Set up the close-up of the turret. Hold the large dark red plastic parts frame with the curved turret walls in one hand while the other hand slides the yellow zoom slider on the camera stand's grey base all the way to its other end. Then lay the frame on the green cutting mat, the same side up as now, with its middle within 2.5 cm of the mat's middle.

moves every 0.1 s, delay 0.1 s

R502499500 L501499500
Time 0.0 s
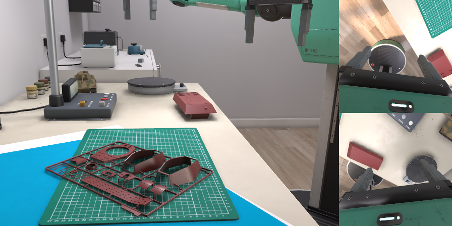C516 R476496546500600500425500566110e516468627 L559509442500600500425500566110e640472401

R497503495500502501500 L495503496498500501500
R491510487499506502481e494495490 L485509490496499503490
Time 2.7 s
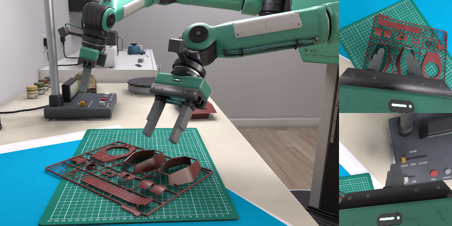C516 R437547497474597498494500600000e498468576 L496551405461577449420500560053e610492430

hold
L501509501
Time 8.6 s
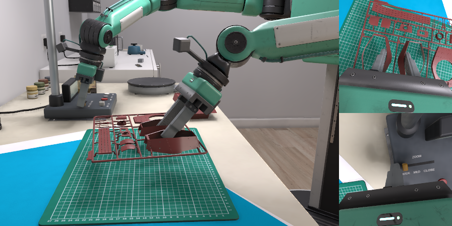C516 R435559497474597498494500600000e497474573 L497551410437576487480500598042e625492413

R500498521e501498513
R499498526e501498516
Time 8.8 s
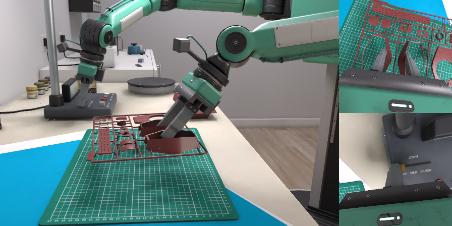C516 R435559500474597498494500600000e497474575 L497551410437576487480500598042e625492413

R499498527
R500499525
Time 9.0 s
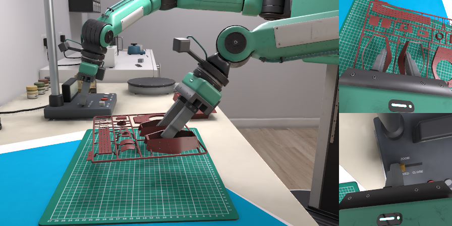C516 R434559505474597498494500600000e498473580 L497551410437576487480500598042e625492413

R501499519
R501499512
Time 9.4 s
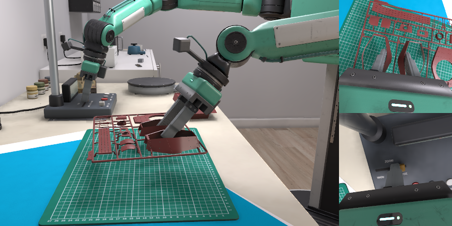C516 R434559514474597498494501600000e499473587 L497551410437576487480500598042e624492413

hold
hold
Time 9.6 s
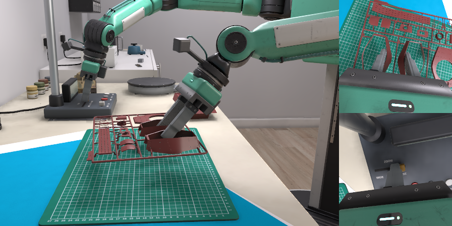C516 R434559514474597498494501600000e499473587 L497551410437576487480500598042e625492413

R502490499 L501511501
R504481496 L501523501500501500500
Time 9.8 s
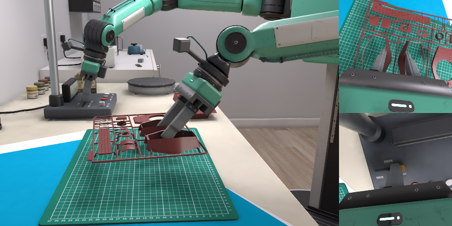C516 R434559514474597498494501600000e499473587 L497551410437576487480500598042e624492413

R509470497 L502528500
R516465501501500500540e503487509 L503526499500500500500
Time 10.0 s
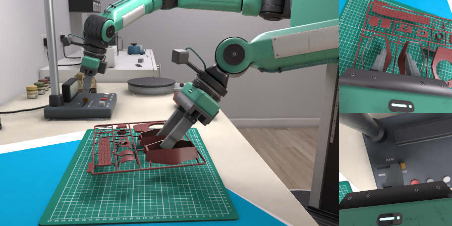C516 R435554513474597498494501600000e499472588 L497558411437576488481500598042e624495414

R524464504500500500540e504487514 L502520500
R528469504500500500540 L502513501
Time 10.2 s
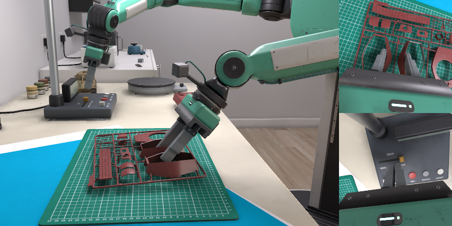C516 R438546514474597498494500600015e500470591 L497564410437577488481500598042e623499415

R524477504500500500540
R518484503500500500540 L501501501
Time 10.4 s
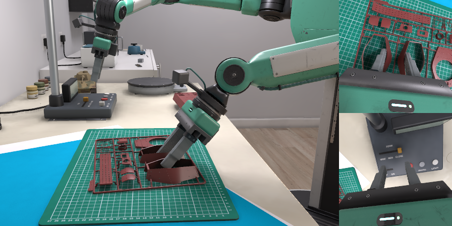C516 R444540514474596498494500600054e501467596 L497566410437576488481500598042e623501416

R510492501500500500540
R504497500500500500527
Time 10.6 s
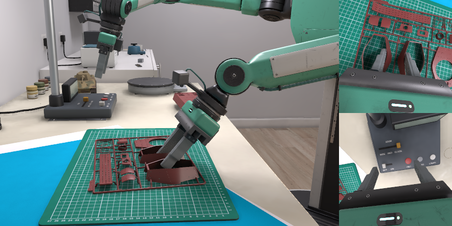C516 R447538515474596498494500600093e502467598 L497566411437576488481500598042e623501416

R501499500 L502500500
hold
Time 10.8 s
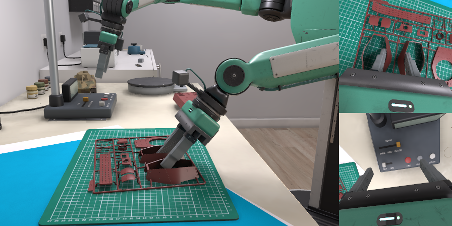C516 R448538515474596498494500600110e502467599 L497566411437576488481500598042e623501417

L502500500500500500518
hold
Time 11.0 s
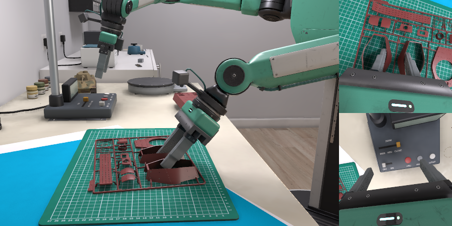C516 R447538515474596498494500600110e502467599 L497566411437576488481500598042e623501416

hold
L501498501
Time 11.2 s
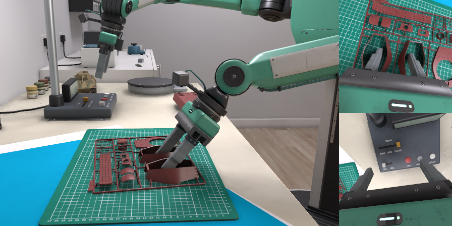C516 R447538515474597498494500600110e502467599 L497566410437577488481500598060e623501416

L501496501
L502488500
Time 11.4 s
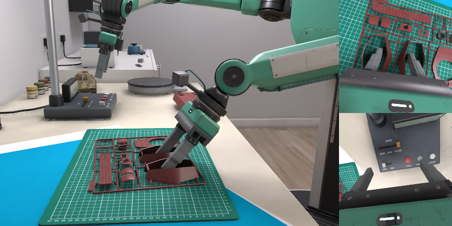C516 R447538515474597498494500600110e502467599 L497566411437577488481500598060e623501416

L502478500
L504465501
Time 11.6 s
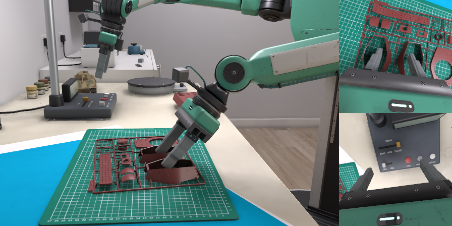C516 R447538515474597498494500600110e502467599 L497563410437577488481500598060e623500416

L508456503500500500534
L515455505
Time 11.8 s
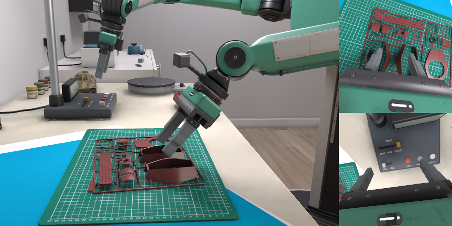C516 R447538515474597498494500600110e502467599 L498555411437576487481500598061e624496414

L521460509500500500540
L520469508
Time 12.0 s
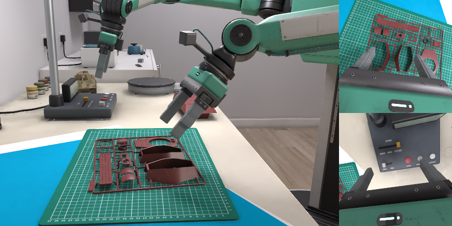C516 R447538515474597498494500600110e502467599 L501546412437576487481500598103e627490410

L515479506e509493492
L509489503
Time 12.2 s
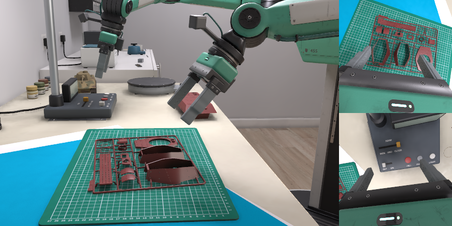C516 R448538515474596498494500600110e502467599 L505540414437576487480500598110e631485407

hold
hold
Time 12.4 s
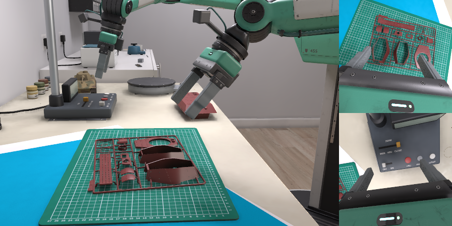C516 R447538515474597498494500600110e502467599 L506538414437576487481500598110e633485405

hold
L501499501
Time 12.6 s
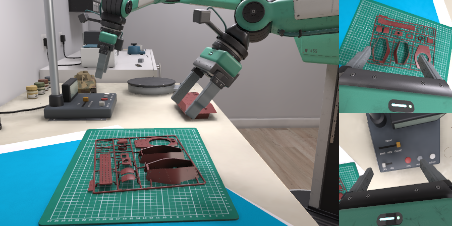C516 R447538515474597498494500600110e502467599 L506539414437577487481500598110e633485405

hold
hold
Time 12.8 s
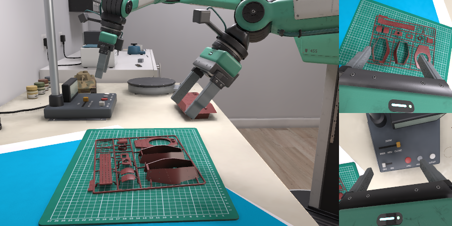C516 R447538515474597498494500600110e502467599 L506539414437577487481500598110e633485405

hold
hold
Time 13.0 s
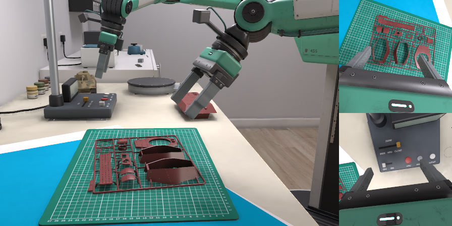C516 R447538515474597498494500600110e502467599 L506539414437577487481500598110e633485405

hold
hold
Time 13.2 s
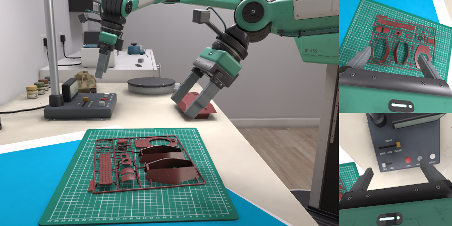C516 R447538515474597498494500600110e502467599 L506539414437577487481500598110e633485405

done
